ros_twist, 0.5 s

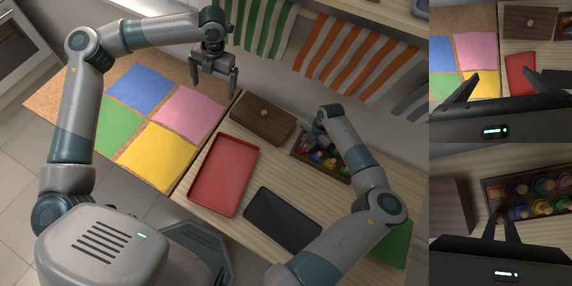R 723 -289 818, 0 -1 -100, -39 -92 1, 21. L 633 118 1095, 0 0 -100, 0 -100 0, 128. Base. Camera 151 -128 1779, 39 19 -90, 44 -90 -1

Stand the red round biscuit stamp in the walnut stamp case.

right_twist: {linear: {x: 0.000, y: -0.001, z: -0.007}, angular: {x: 0.00, y: -0.01, z: 0.01}}
right_gripper: {position: 0.016}
left_twist: {linear: {x: 0.000, y: 0.000, z: 0.000}, angular: {x: 0.00, y: 0.00, z: 0.00}}
left_gripper: {position: 0.128}
cmd_vel: {linear: {x: 0.000, y: 0.000}, angular: {z: 0.000}}
